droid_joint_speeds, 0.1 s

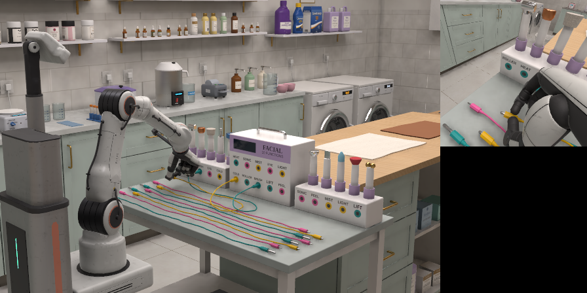R joints -17 11 109 37 30 -31, 622 298 40, -10 41 -91, 97 24 1, 0, tips 24 52 155, 26 79 157, 9 64 89, -14 61 79, -31 59 72. Torso joints 309. Base. Camera -1011 -1597 746, 69 69 -22, 70 -71 0

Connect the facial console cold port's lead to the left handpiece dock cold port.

[-0.13, -0.26, 0.29, -0.83, -0.51, 1.62, 1.00, 0.005, 0.009, -0.004, 0.002, -0.015, -0.007, 0.000, 0.000, 0.000, 0.000, 0.000, 0.000, 0.000, 0.000, 0.000, 0.000, 0.000, 0.000, 0.00]
